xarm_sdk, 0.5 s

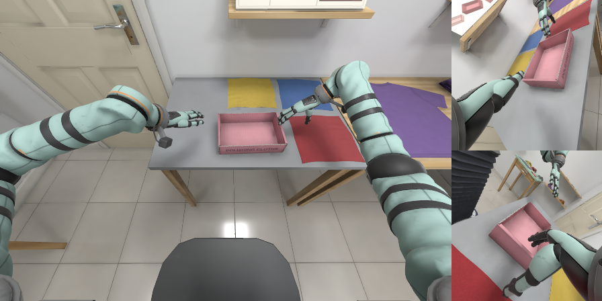R 591 -266 845, 0 0 -100, -1 100 0, 81, tips 13 -10 103, 19 95 101, 3 93 104. L 483 129 900, 1 -1 -100, -85 52 -1, 25, tips 46 -87 63, 22 -120 81, 3 -128 86. Base. Head 0 45. Camera 182 0 1280, 54 0 -84, 0 -100 0
right.set_servo_cartesian([591.1, -265.9, 844.7, -180.0, -0.1, -179.7])
right.set_gripper_position(850)
right.move_thumb(12.5, -9.8, 103.1)
right.move_index(19.2, 95.4, 101.4)
right.move_middle(3.4, 93.2, 103.7)
left.set_servo_cartesian([482.6, 128.8, 899.9, -179.3, 0.0, -121.6])
left.set_gripper_position(260)
left.move_thumb(46.3, -87.0, 62.6)
left.move_index(22.2, -120.1, 81.0)
left.move_middle(3.4, -128.4, 85.6)
base.move(0.0, 0.0, 0.0)
head.move(0.1, 45.1)

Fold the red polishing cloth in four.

right.set_servo_cartesian([581.9, -259.3, 864.6, -181.0, 0.1, -192.8])
right.move_thumb(12.5, -16.3, 99.6)
right.move_index(18.2, 95.1, 100.6)
right.move_middle(3.6, 95.6, 102.6)
left.set_servo_cartesian([489.8, 110.4, 895.3, -177.7, 0.4, -115.4])
left.set_gripper_position(255)
left.move_thumb(46.3, -86.9, 62.6)
left.move_index(22.3, -120.6, 81.5)
left.move_middle(3.3, -128.4, 85.5)
base.move(-0.1, 0.0, 0.0)
